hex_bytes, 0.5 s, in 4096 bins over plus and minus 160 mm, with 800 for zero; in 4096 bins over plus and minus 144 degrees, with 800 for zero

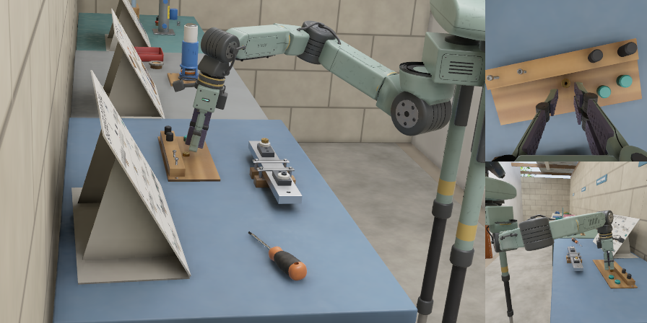R -74 638 1845, -19 98 -1, 3 2 100, 28. Base. Camera 681, 2 35 94, 100 -7 0

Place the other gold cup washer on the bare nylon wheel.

87A7E78707F0777813C43800800800
